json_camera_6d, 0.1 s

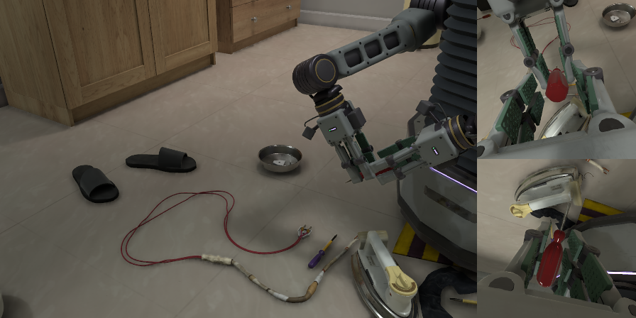R 272 22 952, 49 86 16, 51 -43 74, 28. L 310 12 919, -64 38 67, 51 -43 74, 52. Camera 756, -2 -87 -49
{"right": {"position": [0.272, 0.022, 0.952], "rotation": [-0.707, 0.281, 0.649, 0.513, -0.429, 0.744], "gripper": 0.028}, "left": {"position": [0.310, 0.012, 0.919], "rotation": [-0.571, -0.817, -0.080, 0.515, -0.432, 0.741], "gripper": 0.052}}

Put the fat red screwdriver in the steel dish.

{"right": {"position": [0.259, 0.025, 0.963], "rotation": [-0.707, 0.281, 0.649, 0.513, -0.429, 0.744], "gripper": 0.001}, "left": {"position": [0.321, 0.006, 0.909], "rotation": [-0.571, -0.817, -0.080, 0.515, -0.432, 0.741], "gripper": 0.052}}
